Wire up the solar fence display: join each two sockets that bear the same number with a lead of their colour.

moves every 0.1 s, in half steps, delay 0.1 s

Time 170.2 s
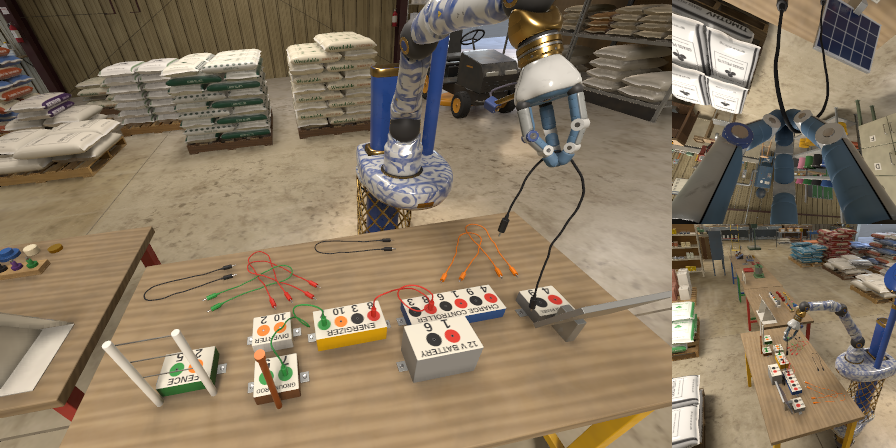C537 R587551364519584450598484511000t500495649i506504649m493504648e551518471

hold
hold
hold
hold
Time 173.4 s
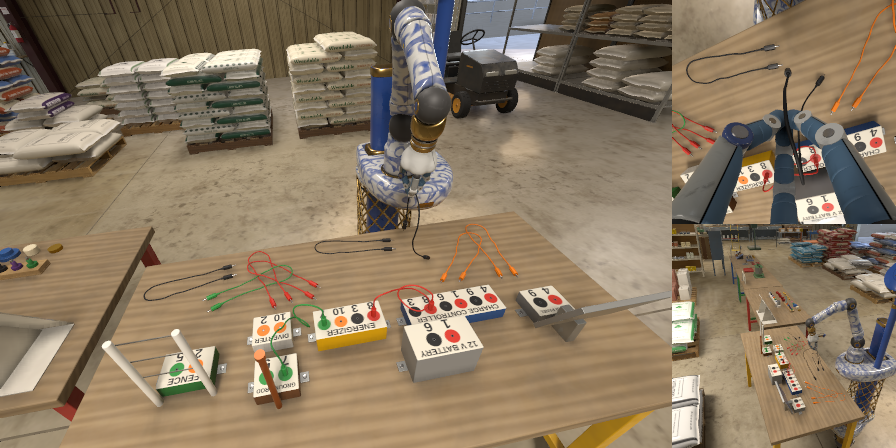C537 R545606430496597523574518435000t500495649i505505649m493504648e546509489

R433566477486504498500
R434566479486504498500
R432566479486504498500
R434566479488504500500
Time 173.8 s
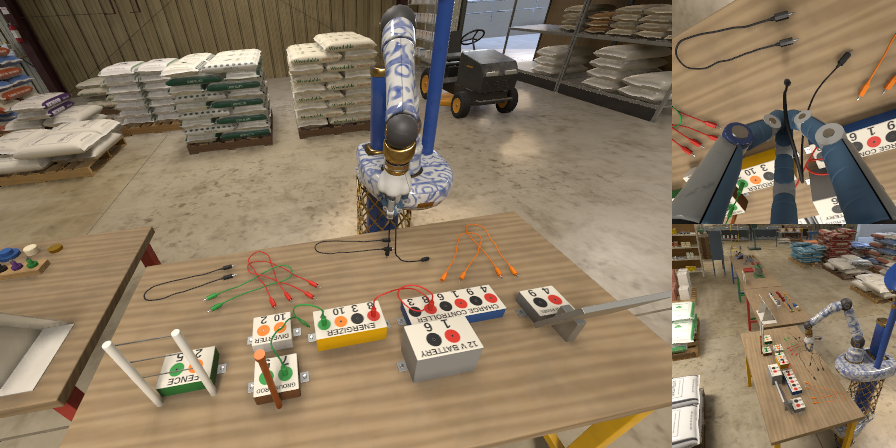C537 R531621425498599514572511431000t500495649i505505649m493504648e540512484

R435566479488504500500
R440568480490502500500
R442568481490502500500
R444568483492502499500
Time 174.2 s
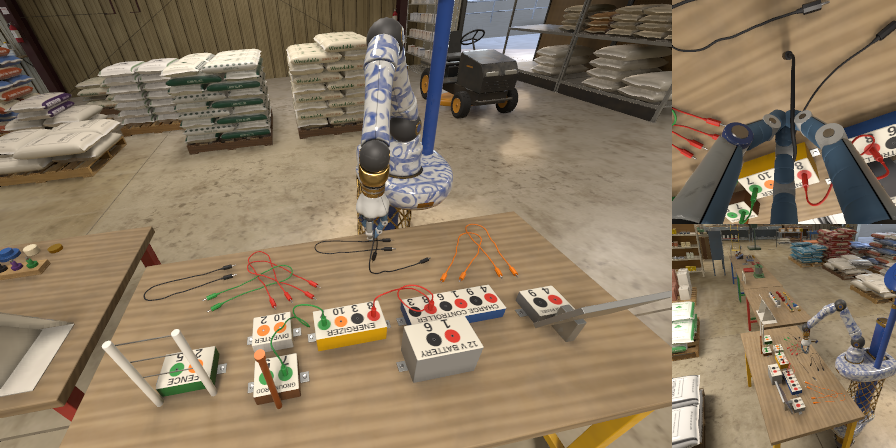C537 R517636420499600507570506429000t500495649i505505649m493504648e531518477

R445568485494500499500
R447570485494500499500
R449570484494500501500
R455564485494500501500
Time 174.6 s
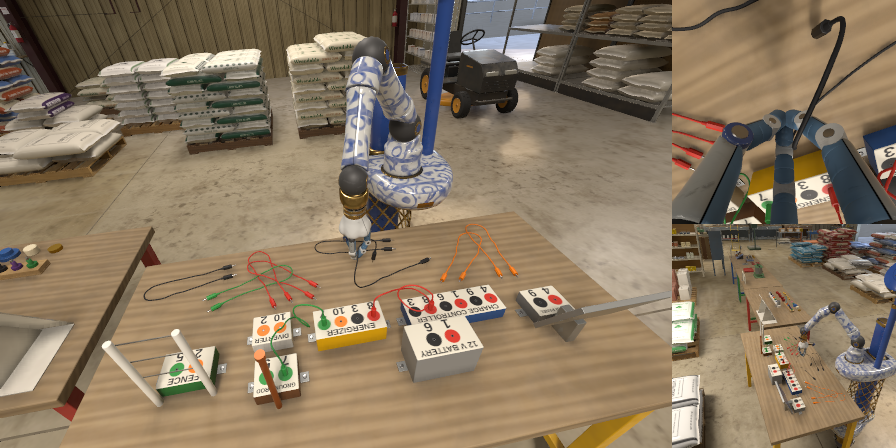C537 R505651417500600503570502428000t500495649i505505649m493504648e521527470

R461558488494500501500
R470550493496500501500
R479540495
R487534496
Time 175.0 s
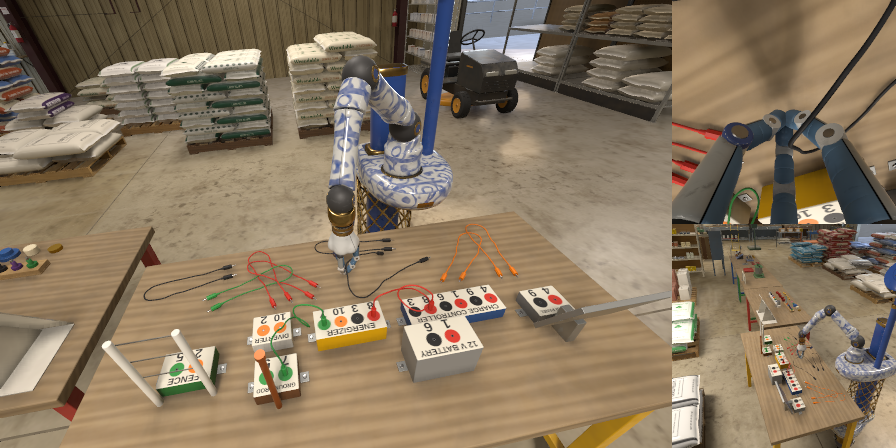C537 R498663415500600501570500428000t500495649i505505649m493504648e514537465

R491528497
R494520499
R496512499
hold
